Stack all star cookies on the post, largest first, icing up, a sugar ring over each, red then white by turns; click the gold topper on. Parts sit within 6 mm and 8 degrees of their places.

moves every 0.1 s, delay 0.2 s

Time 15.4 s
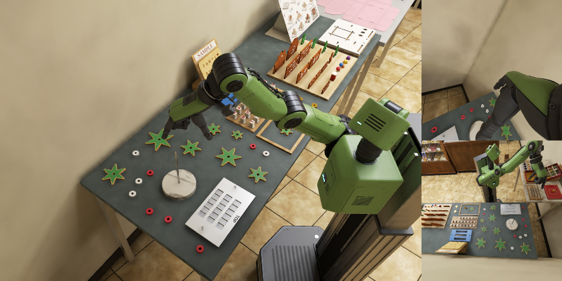C549 R489660386500600500400500498072t515488623i515605624m506544575r490540566e560662418

B508501565
R500499501 B507501559
B507501553
B506501547
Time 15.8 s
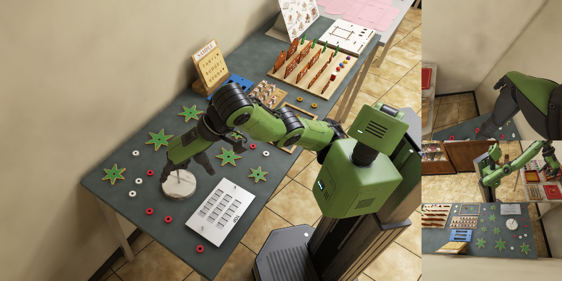C549 R492660356500600500402500478072t515488623i515605624m506544575r490540566e555662401

B505501540
B504501534
B503501527
R500500501 B502500519
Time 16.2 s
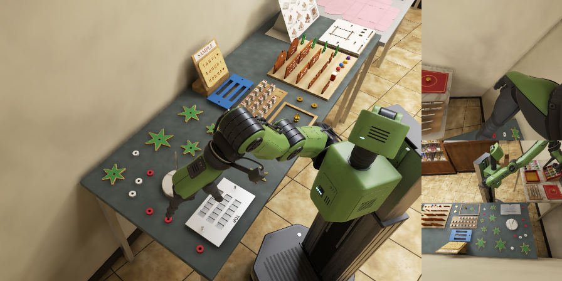C549 R497660337500600500406500465072t515488623i515605624m506544575r490540566e553662389

B502500511
R499500502
hold
hold
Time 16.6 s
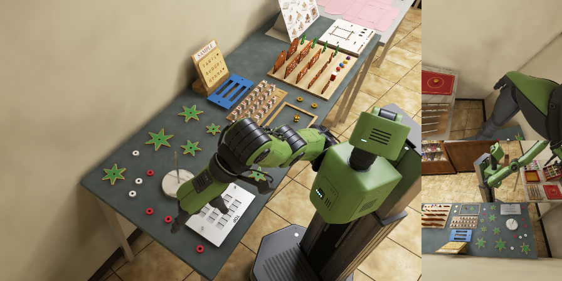C549 R500660331500600500408500460072t515488623i515605624m506544575r490540566e553662384

R501499500
hold
hold
hold
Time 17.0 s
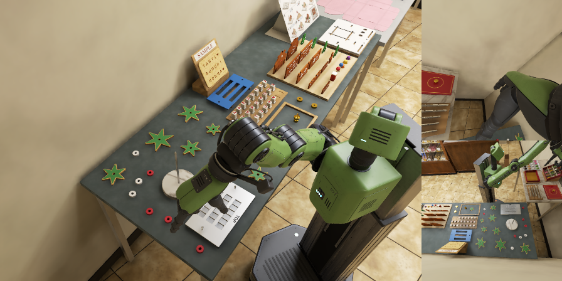C549 R499660331500600500408500460072t515488623i515605624m506544575r490540566e553662384

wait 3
R491503504498502498500t500508502i500486502
R481508509496505497500t500512501i500483498
R470513515494508495500t500511501i500485496
R464517520492511493500t500510498i500488486
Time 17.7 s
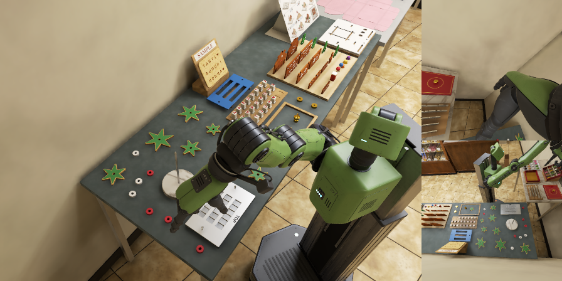C549 R498660331501600499408500461069t515489623i515602624m506544575r490540566e552663384

R460522524492513492500t500509494i501488485
R458525526492514493500t500512486
R459526528492514493500t501511484i501497495
R461528529492514494500t501509490i500502500
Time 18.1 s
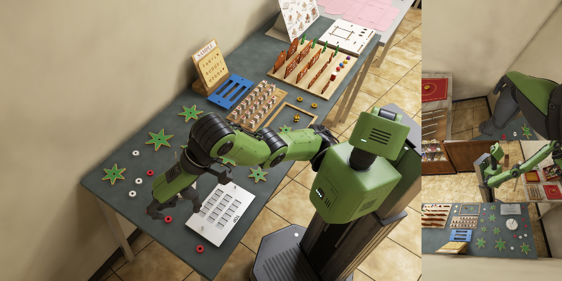C549 R484668339509599488403506476042t515504623i515580613m506544575r490540566e541669389

R464529530493514494500t500508499i501492498m500500498r500501498
R466530531494515494500t500501498i500499500m501500500r500501500
R468530532495515494500t500505497i501495498m500500499r500500499
R469531534495514495500t501513493i502491496m500500497r500500498
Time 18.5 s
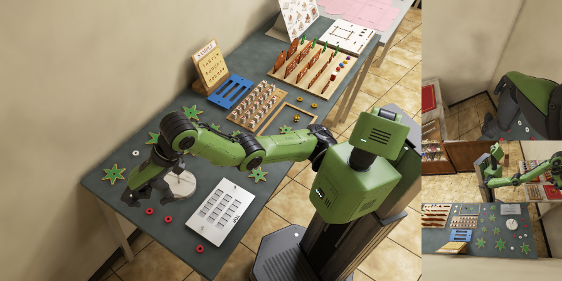C549 R467680351514595474401514495028t516517609i516576608m506544574r490540566e529682395

R471532535496514495500t500499499i500502501m500500501r500500501
R473534536496515495500r500500501
R476534537497515496500i498508502m500500502
R478534538497515496500i499503500
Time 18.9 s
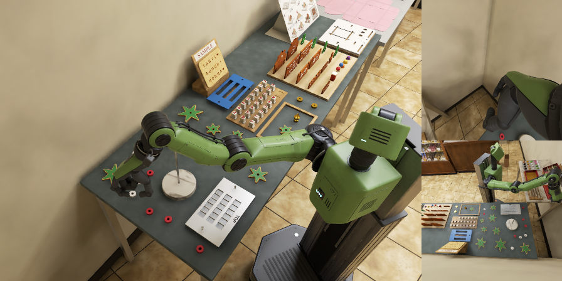C549 R454693364515592464404522516015t517526605i518568605m506544572r490540565e521692402

R481534539498515496500
R483534540498515496500
R485535541499515497500
R487534542499514498500
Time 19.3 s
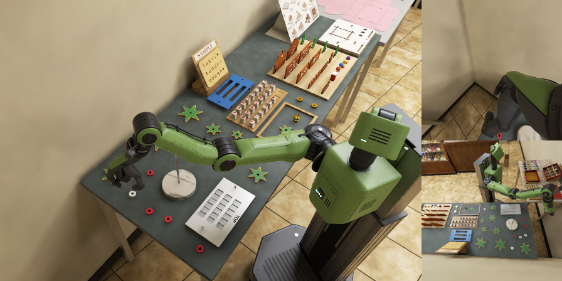C549 R444708380512589456411530536027t516518607i516576607m506544574r490540566e515704410

R489534543500515498500
R491533543500515498500
R494533544501515498500
R496532544501515498500
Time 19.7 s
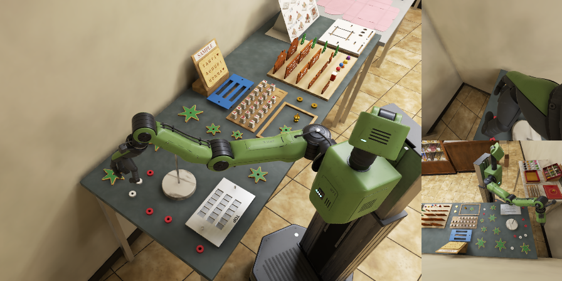C549 R437724400504588453424534556027t516518607i516576607m506544574r490540566e512720422

R499531545502515498500
R501530546503514499500
R503529547503514500500
R504528547503515500500
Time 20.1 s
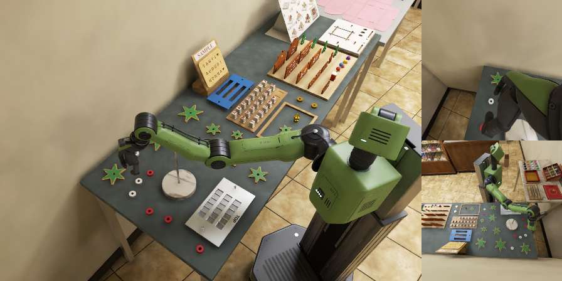C549 R435736417497589454438535570027t516518607i516576607m506544574r490540566e512728430

R507526547504515500500
R509524547505515500500
R512522548505515501500
R513521548506514501500
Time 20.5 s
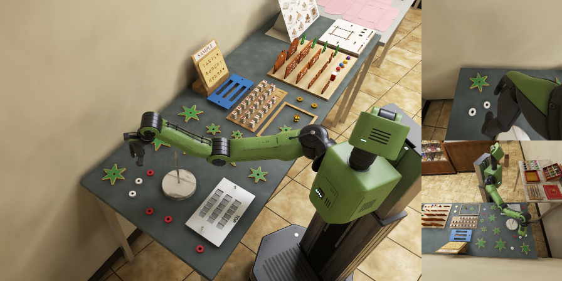C549 R436748437488591460455531584027t516518607i516576607m506544574r490540566e514739442

R515519548507514501500
R517516548508514502500
R520513549509514503500
R522511549509514503500
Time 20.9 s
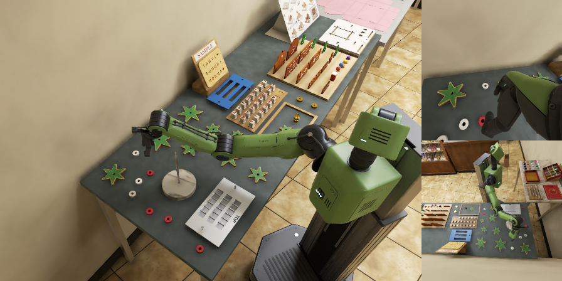C549 R441758461478594473476521595027t516518607i516576607m506544574r490540566e521749458

R523508547510514504500
R524505545511514505500
R525503542511513505500
R523503537510512504500
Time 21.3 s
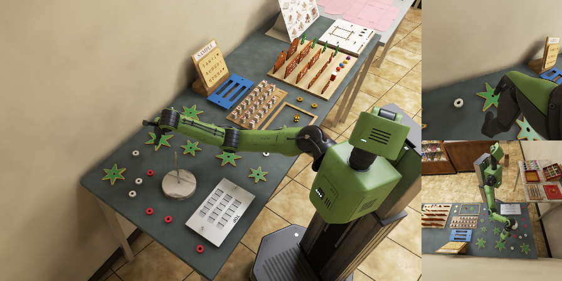C549 R449762480469595490493508599027t516518607i516576607m506544574r490540566e528754469

R518507528507511503500
R513512518503510502500
R507513508500508500500
R503512503499505499500
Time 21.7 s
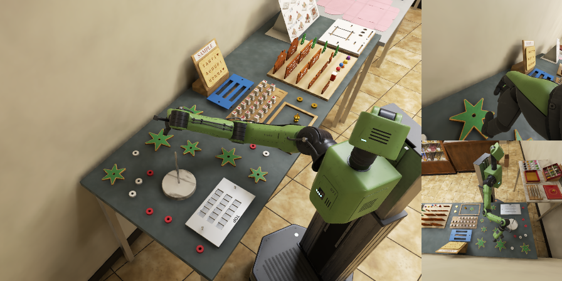C549 R457764496463592509512495599027t516518607i516576607m506544574r490540566e537755482

R501507500
R501502499500501500500
hold
hold
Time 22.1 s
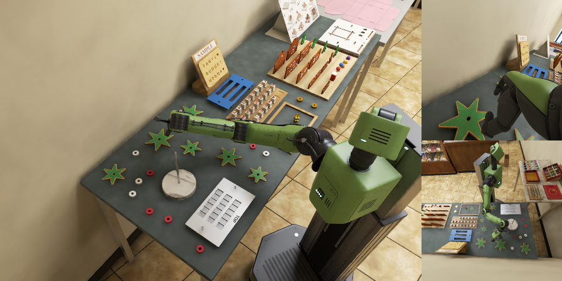C549 R459769499464592512520495598027t516518607i516576607m506544574r490540566e538756482

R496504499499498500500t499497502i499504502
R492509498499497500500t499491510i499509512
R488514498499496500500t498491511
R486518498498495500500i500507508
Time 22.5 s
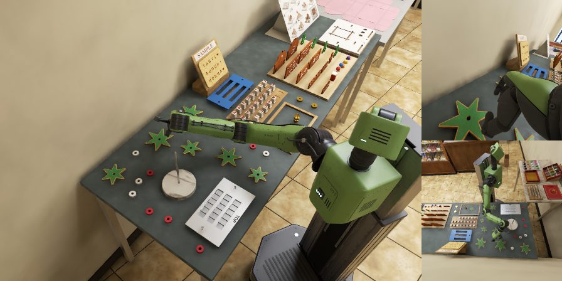C549 R459769499463592511519495598028t516517607i516577608m506544574r490540566e538756482

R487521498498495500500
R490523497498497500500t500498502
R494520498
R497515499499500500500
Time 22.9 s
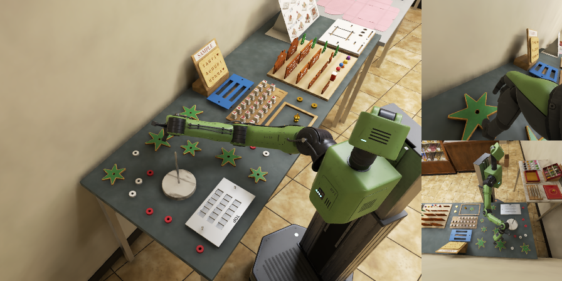C549 R453777498463593507513498599042t514508618i515587620m506544574r490540566e537759479

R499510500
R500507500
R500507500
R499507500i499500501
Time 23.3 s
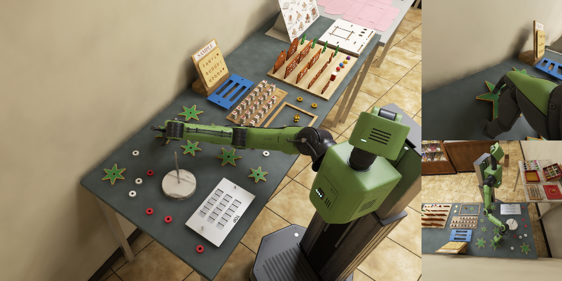C549 R452783497463593505512500599044t515507619i515587620m506544574r490540566e538761478

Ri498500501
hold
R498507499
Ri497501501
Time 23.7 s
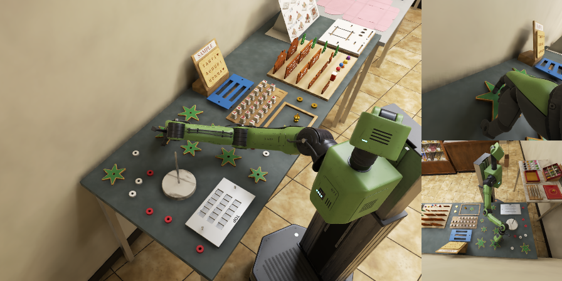C549 R452783497462592505511499599043t515507619i516586620m506544574r490540566e538761478

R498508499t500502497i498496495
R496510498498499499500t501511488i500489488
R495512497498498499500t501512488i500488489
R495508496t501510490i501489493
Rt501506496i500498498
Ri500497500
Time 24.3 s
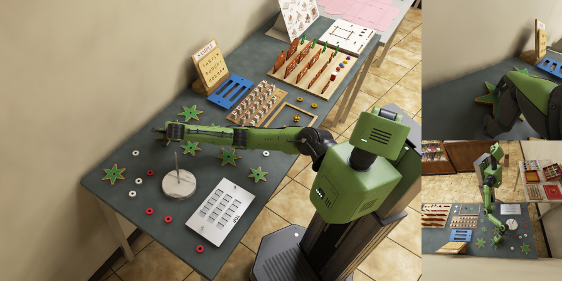C549 R452786497463593504510499600029t516516610i516577609m506544574r490540566e538762478

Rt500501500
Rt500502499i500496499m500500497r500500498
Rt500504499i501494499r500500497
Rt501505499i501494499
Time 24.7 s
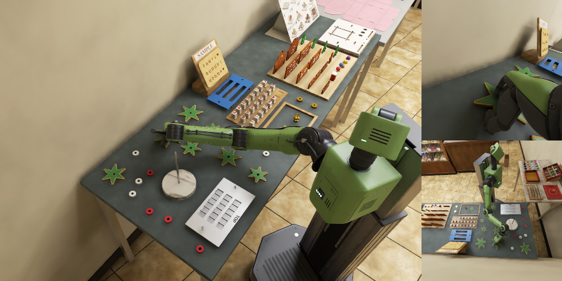C549 R451787497463593504509500600021t516522606i517572607m506544574r490540566e538762477

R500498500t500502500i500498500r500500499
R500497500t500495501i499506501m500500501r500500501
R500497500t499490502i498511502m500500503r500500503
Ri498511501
